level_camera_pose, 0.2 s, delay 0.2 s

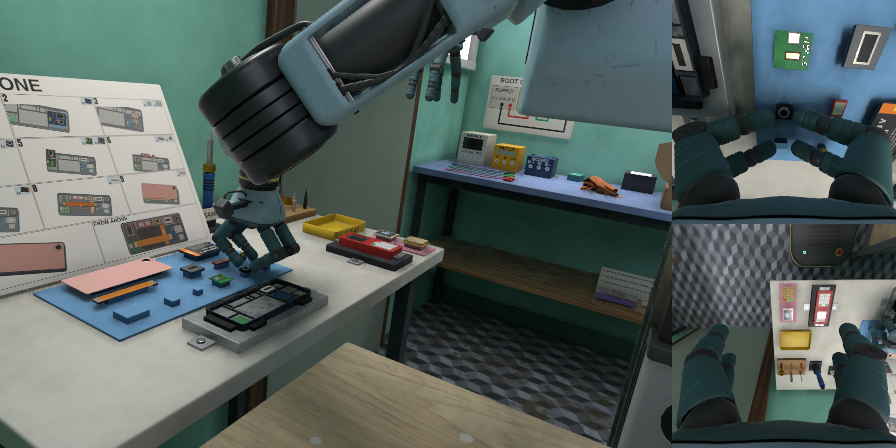R 185 -3 981, 0 100 0, -53 0 -85, 112, tips 19 -66 131, 19 66 131, -19 66 131, -19 -66 131. L -99 290 737, 0 100 0, -88 0 47, 15, tips 19 15 109, 19 -16 109, -19 -15 109, -19 15 109. Base. Camera 1119, 3 26 96, 99 -11 0
R546499495500600500447500415112t500500500i500500500m500500500r500500500 L475573434500600500412500547015t500500500i500500500m500500500r500500500 B500500500

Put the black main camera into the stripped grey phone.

L475573434500600500412500547004t500495500i500505501m500505501r500495500
